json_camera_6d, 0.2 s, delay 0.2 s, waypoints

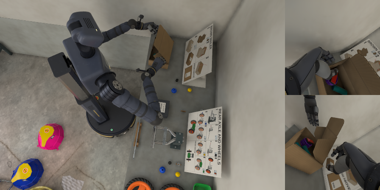R 153 -249 1420, 58 -10 80, 25 -92 -30, 18, tips 15 24 125, 15 69 125, 6 44 75, -10 41 66, -22 40 59. L 125 -512 1503, 77 61 19, -46 74 -49, 28, tips 16 -26 124, 21 -68 125, 4 -69 125, -13 -69 122, -28 -70 109. Base. Camera 1386, 0 -35 -94
{"right": {"position": [0.153, -0.249, 1.420], "rotation": [-0.773, -0.372, 0.513, 0.246, -0.922, -0.298], "gripper": 0.018, "thumb": [0.015, 0.024, 0.125], "index": [0.015, 0.069, 0.125], "middle": [0.006, 0.044, 0.075], "ring": [-0.010, 0.041, 0.066], "little": [-0.022, 0.040, 0.059]}, "left": {"position": [0.125, -0.512, 1.503], "rotation": [0.439, -0.293, -0.850, -0.465, 0.735, -0.493], "gripper": 0.028, "thumb": [0.016, -0.026, 0.124], "index": [0.021, -0.068, 0.125], "middle": [0.004, -0.069, 0.125], "ring": [-0.013, -0.069, 0.122], "little": [-0.028, -0.070, 0.109]}, "base": [0.000, 0.000, 0.000]}

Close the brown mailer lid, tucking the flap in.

{"right": {"position": [0.236, -0.280, 1.461], "rotation": [-0.935, -0.315, 0.161, 0.276, -0.935, -0.223], "gripper": 0.017, "thumb": [0.016, 0.024, 0.125], "index": [0.015, 0.070, 0.125], "middle": [0.006, 0.043, 0.074], "ring": [-0.010, 0.041, 0.066], "little": [-0.021, 0.040, 0.059]}, "left": {"position": [0.051, -0.516, 1.459], "rotation": [0.372, 0.063, -0.926, -0.635, 0.745, -0.204], "gripper": 0.029, "thumb": [0.016, -0.026, 0.125], "index": [0.021, -0.069, 0.126], "middle": [0.004, -0.068, 0.125], "ring": [-0.013, -0.069, 0.121], "little": [-0.028, -0.070, 0.109]}, "base": [0.000, 0.000, 0.001]}
